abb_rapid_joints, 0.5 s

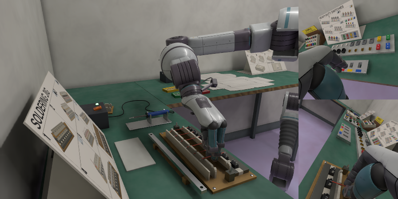R joints 102 74 -76 106 97 -40 -18, 732 -338 845, 10 13 -99, 72 67 17, 0, tips 21 49 153, 25 68 155, 9 54 89. L joints 122 30 -75 113 58 -98 77, 718 -23 1033, 0 0 -100, -100 0 0, 119, tips 22 14 152, 30 -130 154, 6 -130 154. Torso joints 340. Camera 1232 -228 1174, -80 -50 -32, -52 85 -3
T_ROB_R: MoveAbsJ [101.6,73.7,-76.3,105.8,97.0,-39.7,-18.3], vmax, fine, tool0;
T_ROB_R: g_MoveTo 0.0;
T_ROB_R: Set_thumb [21.2,49.1,152.9];
T_ROB_R: Set_index [24.7,68.3,154.9];
T_ROB_R: Set_middle [8.5,54.3,88.9];
T_ROB_L: MoveAbsJ [122.3,29.9,-74.6,113.2,58.1,-97.5,76.6], vmax, fine, tool0;
T_ROB_L: g_MoveTo 119.0;
T_ROB_L: Set_thumb [21.5,13.5,151.9];
T_ROB_L: Set_index [29.9,-129.7,153.6];
T_ROB_L: Set_middle [5.8,-130.2,154.5];
Set_torso [339.7];

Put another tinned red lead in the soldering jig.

T_ROB_R: MoveAbsJ [101.1,73.5,-76.3,105.3,97.0,-39.3,-18.7], vmax, fine, tool0;
T_ROB_R: g_MoveTo 0.6;
T_ROB_R: Set_thumb [21.4,50.7,152.4];
T_ROB_R: Set_index [24.9,67.0,154.2];
